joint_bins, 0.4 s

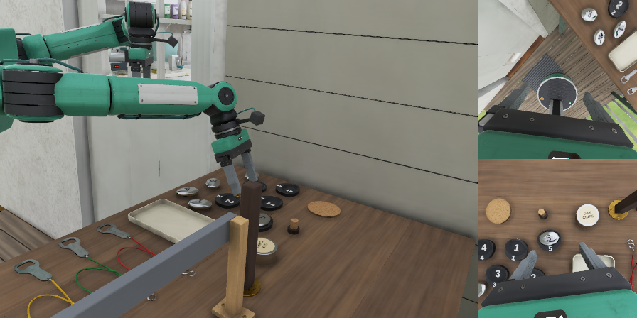R joints 93 20 -100 53 -103 73 -120, 852 -218 976, 36 -17 -92, -40 -92 2, 87. L joints 106 31 -87 102 106 -98 73, 538 97 1127, 0 0 -100, 0 -100 0, 110. Torso joints 616. Camera 818 -1066 1345, 2 94 -34, 100 0 6

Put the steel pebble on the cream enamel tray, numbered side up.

111 99 126 74 124 109 116 201 128 128 128 128 128 128 128 255 128
